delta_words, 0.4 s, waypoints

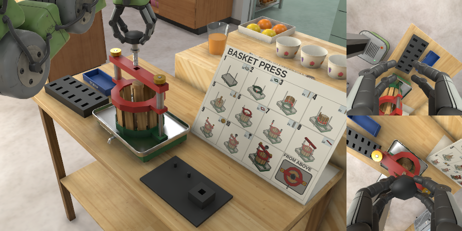R -105 394 925, 1 100 0, 98 -1 -19, 37, tips 19 -26 146, 18 27 146, -18 27 146, -18 -27 146. L -404 444 1094, 0 100 -1, 26 1 97, 32, tips 18 24 147, 18 -24 146, -18 -24 147, -18 24 147. Base. Camera 728, 0 58 81, 100 -1 0

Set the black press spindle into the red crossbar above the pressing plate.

R right 1 down 3 near 1 tipaway 0 close 15t499523491i502467486m502468487r502533486 L near 1 tipaway 0 close 1t500500500i500500500m500499500r500500500
